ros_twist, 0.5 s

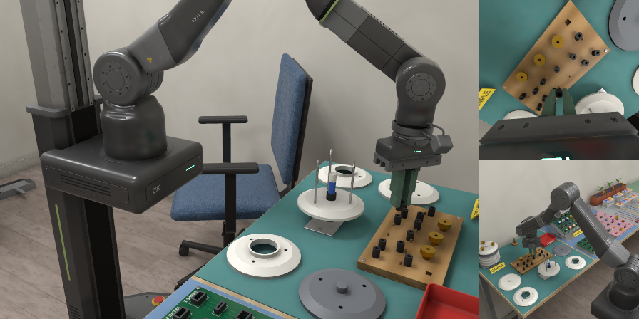R 656 54 81, 0 0 -100, -71 -71 0, 12. Base. Camera 745 -754 480, -44 81 -39, 88 47 0

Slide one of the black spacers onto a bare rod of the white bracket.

twist: {linear: {x: -0.162, y: 0.033, z: 0.164}, angular: {x: 0.00, y: 0.00, z: 0.00}}
gripper: {position: 0.008}
cmd_vel: {linear: {x: 0.000, y: 0.000}, angular: {z: 0.000}}
